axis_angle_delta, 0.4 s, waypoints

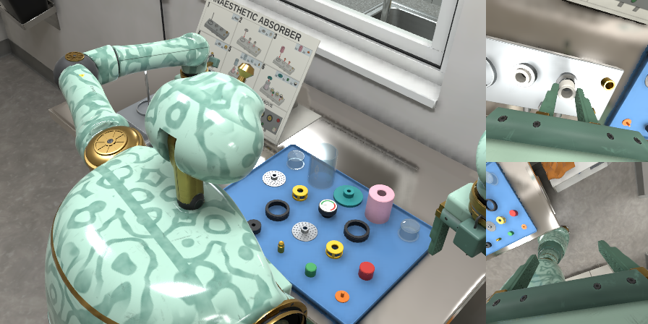R 331 -279 361, 0 0 -100, -5 -100 0, 110. L 397 549 93, 0 0 -100, 15 -99 0, 31. Base. Camera -208 -497 993, 44 61 -66, 81 -58 0

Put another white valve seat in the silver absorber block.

right position: 0.0 0.0 0.0
left position: -0.1 -0.1 -0.9; rotation: -0.73 -0.68 0.02 0.1; gripper: 1.9
